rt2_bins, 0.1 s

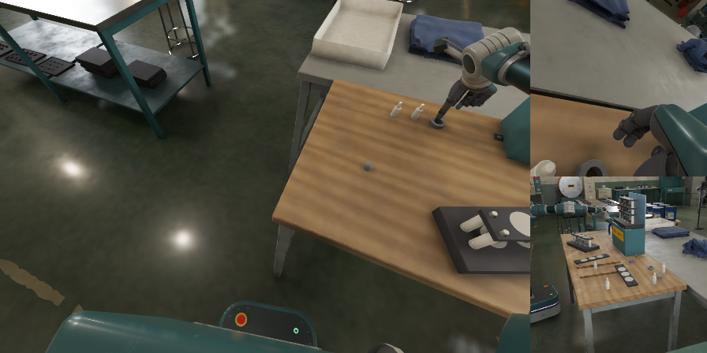R 729 -427 61, -2 -1 -100, 70 -71 -1, 72, tips 14 3 124, 24 90 125, 6 90 125, -10 41 66, -22 39 60. Base. Camera 124 8 503, 54 10 -84, 17 -99 0

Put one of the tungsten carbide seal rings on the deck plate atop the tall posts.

0 128 128 119 128 128 128 90 128 128 128 128 128 128 128 128 128 128 128 128 128 128 128 128 128 128
